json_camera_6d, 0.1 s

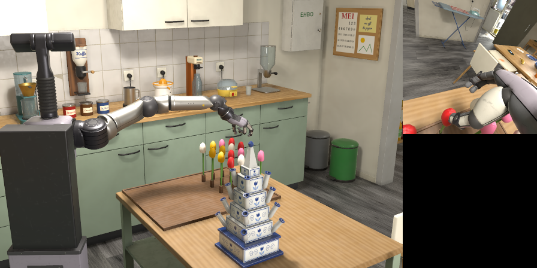R 186 -5 2087, 16 74 66, 94 9 -34, 50, tips 13 8 105, 20 71 105, 6 71 105, -8 34 55. Base. Camera 833, -1 -96 -28
{"arm": {"position": [0.186, -0.005, 2.087], "rotation": [0.312, -0.669, 0.675, 0.936, 0.094, -0.339], "gripper": 0.050, "thumb": [0.013, 0.008, 0.105], "index": [0.020, 0.071, 0.105], "middle": [0.006, 0.071, 0.105], "ring": [-0.008, 0.034, 0.055]}, "base": [0.000, 0.000, 0.000]}

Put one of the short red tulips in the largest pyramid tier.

{"arm": {"position": [0.182, 0.014, 2.108], "rotation": [0.311, -0.671, 0.673, 0.936, 0.093, -0.339], "gripper": 0.050, "thumb": [0.013, 0.008, 0.105], "index": [0.020, 0.071, 0.105], "middle": [0.006, 0.070, 0.105], "ring": [-0.008, 0.034, 0.055]}, "base": [0.000, 0.000, 0.000]}
